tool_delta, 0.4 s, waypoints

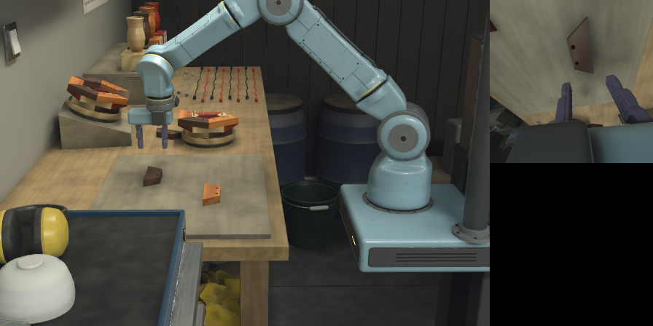R -206 502 1530, 0 100 1, -100 0 3, 48. Camera 603, 0 34 94, 100 0 0

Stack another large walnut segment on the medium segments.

R520503530500501497500
